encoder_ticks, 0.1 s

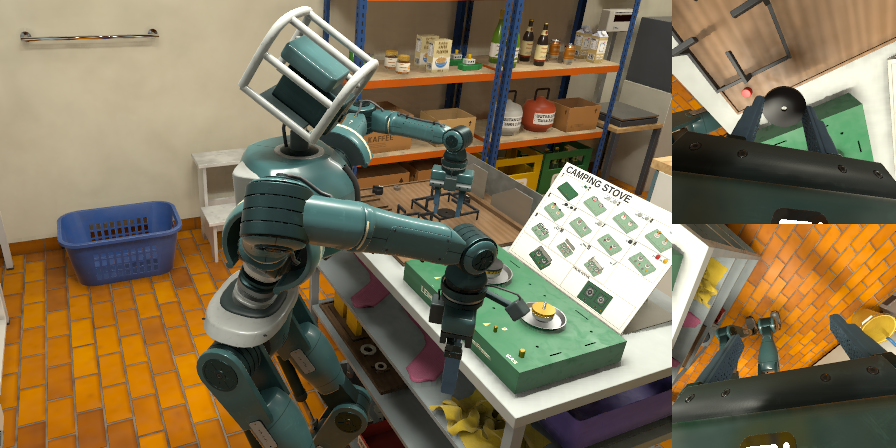R joints -23 130 23 115 -58 71 -144, 389 -304 1036, 0 0 -100, 0 -100 0, 110. L joints 65 96 -62 119 93 -92 112, 323 437 962, -1 1 -100, 100 -3 -1, 49. Torso joints 373. Base. Camera 375 -1093 1662, -21 87 -45, 97 25 4
1788,3531,2314,3361,1392,2855,413,110,2787,3136,1339,3402,3109,1002,3328,49,373,0,0,2048

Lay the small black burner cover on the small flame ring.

1788,3531,2314,3361,1392,2855,412,110,2794,3014,1365,3396,3077,954,3390,39,373,0,0,2048
